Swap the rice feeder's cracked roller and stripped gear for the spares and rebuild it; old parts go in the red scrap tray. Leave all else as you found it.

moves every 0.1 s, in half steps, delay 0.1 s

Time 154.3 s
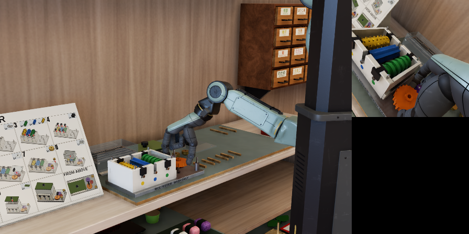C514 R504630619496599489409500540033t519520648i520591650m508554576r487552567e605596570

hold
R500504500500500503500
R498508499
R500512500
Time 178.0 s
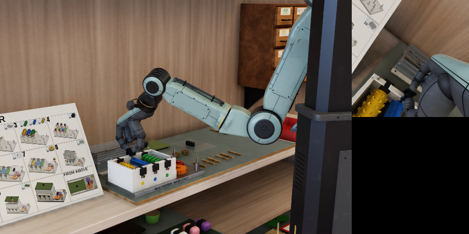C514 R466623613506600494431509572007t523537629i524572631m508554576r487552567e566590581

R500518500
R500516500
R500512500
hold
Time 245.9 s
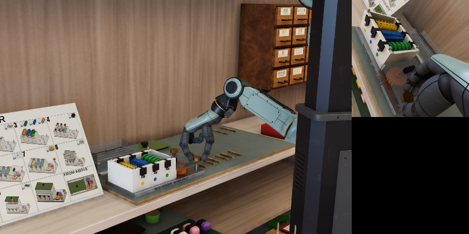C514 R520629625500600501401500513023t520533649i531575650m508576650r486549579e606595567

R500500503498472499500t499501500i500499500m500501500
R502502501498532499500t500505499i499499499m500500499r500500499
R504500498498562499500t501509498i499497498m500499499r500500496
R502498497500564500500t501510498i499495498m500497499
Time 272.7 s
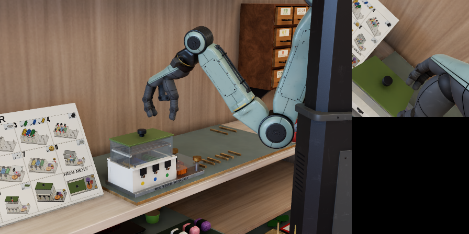C514 R491588608501600499421501561059t519517649i531595650m508596650r486549580e575593580

done
